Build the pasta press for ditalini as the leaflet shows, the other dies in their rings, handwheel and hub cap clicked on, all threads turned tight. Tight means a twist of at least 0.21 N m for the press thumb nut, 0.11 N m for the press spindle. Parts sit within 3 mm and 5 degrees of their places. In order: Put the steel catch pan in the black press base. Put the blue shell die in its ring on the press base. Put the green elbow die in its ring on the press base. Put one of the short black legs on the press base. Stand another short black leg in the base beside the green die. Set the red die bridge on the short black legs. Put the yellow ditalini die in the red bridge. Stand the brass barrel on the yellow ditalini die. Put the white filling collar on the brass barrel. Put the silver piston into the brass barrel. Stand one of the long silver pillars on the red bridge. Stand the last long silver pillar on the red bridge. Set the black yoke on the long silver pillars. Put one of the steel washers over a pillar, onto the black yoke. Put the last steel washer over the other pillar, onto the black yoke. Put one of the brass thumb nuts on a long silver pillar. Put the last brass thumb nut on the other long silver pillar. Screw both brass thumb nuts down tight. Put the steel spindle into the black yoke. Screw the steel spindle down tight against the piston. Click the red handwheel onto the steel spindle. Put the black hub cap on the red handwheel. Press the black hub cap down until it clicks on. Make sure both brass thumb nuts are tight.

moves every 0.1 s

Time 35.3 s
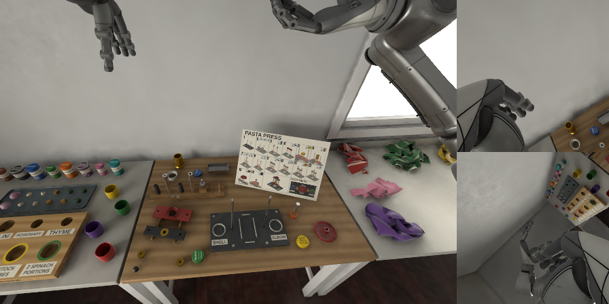C541 R536491363435424503425565509104t509490633i525612635m507613635r489613631e628568306 L438530369500600500510500401104t509510633i525388635m506387635r489387631e375519296 E494541

R546466529440489547500e495529496
R543475529442486545500e493526498
R536492531442484543500e492524499
R525512531442481539500e491523500
R511531529441478535500e492523499
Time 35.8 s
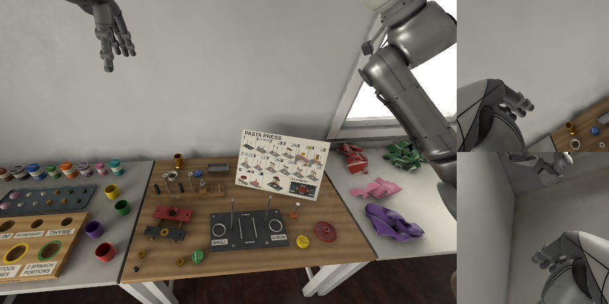C541 R559484384484441579413470460104t509490633i525612635m506613635r489613631e626580303 L438530369500600500510500401104t509510633i525388635m506387635r489387631e375519296 E494541

R496545521440476531500e491522499
R483557510440476526500e491522498
R473568497442477519500e492522496
R473577489445481512500e496520492
R484586486451489503500e500520486
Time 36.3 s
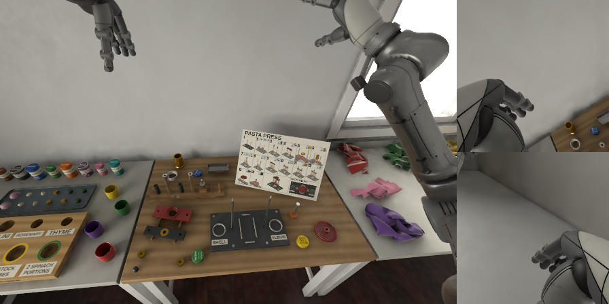C541 R550520389456528585450413503104t509490633i525612635m507613635r489613631e623592300 L438530369500600500510500401104t509510633i525388635m506387635r489387631e375519296 E494541

R501595487457497494500e503521480
R516599487463503488500e505522476
R526598484467505484500e506520474
R532592479470506483500e506518474
R532582473472505483500e505515475
